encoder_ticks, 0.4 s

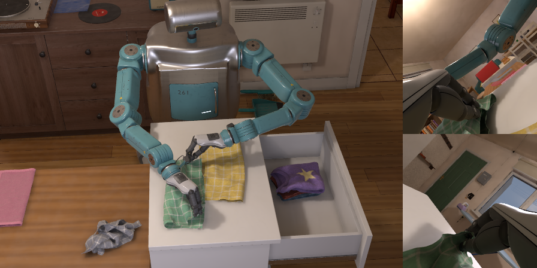R joints 85 8 -60 48 55 -28 5, 786 -13 255, 48 29 -83, 71 43 56, 0, tips 15 40 126, 23 50 126, 4 47 126. L joints 83 36 -76 97 119 -28 -44, 530 -28 257, 13 -60 -79, -16 77 -61, 0, tips 14 -39 126, 21 -50 125, 3 -48 126. Torso joints 242. Base. Camera 1986 -29 1600, -76 2 -65, 5 100 -2
3014,2138,1364,2589,2676,1732,2102,0,15,40,126,23,50,126,4,47,126,2992,2459,1187,3157,3400,1728,1547,0,14,-39,126,21,-50,125,3,-48,126,242,0,0,2048

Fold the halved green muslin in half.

3016,2131,1364,2570,2691,1744,2081,0,16,50,122,21,43,123,4,45,125,2994,2459,1187,3152,3400,1724,1547,0,15,-51,122,20,-45,123,4,-45,125,242,0,0,2048
